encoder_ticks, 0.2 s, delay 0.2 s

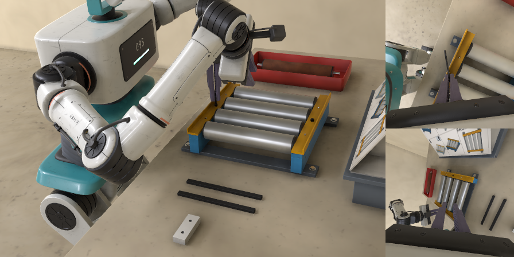R joints 84 43 -47 95 -65 92 -120, 453 -95 301, 0 71 -71, 0 -71 -71, 22. L joints 104 48 -90 137 104 -90 -155, 290 159 107, 0 0 -100, 90 43 0, 4. Torso joints 281. Base. Camera 677 -1054 755, -31 80 -51, 95 32 -8
3004,2534,1517,3127,1313,3094,681,22,3236,2592,1021,3608,3232,1022,280,4,281,0,0,2048

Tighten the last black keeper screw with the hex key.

3006,2533,1517,3126,1314,3096,681,22,3270,2588,1005,3606,3255,1034,445,0,280,0,0,2048
